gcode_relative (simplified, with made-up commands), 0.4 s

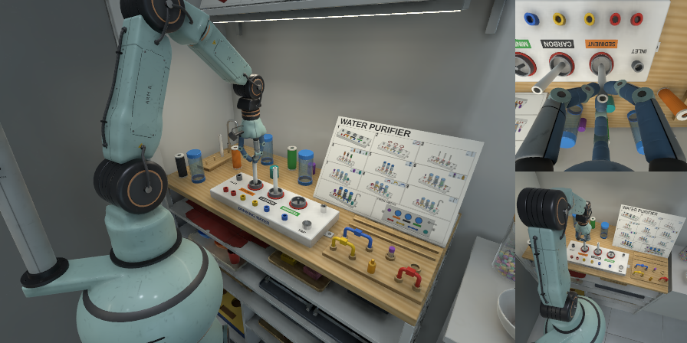R 301 -306 151, 1 -1 -100, 98 19 1, 9, tips 0 -10 146, 12 6 146, -12 7 147. Base. Camera -599 -226 591, 87 -9 -48, -13 -99 -5

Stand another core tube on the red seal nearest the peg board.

G91 G1 X-0.1 Y0.0 Z-9.6 A0.0 B0.0 C0.0 S0.0
M100 (index) -1.2 0.9 -0.7
M100 (middle) 0.4 -0.5 -0.9
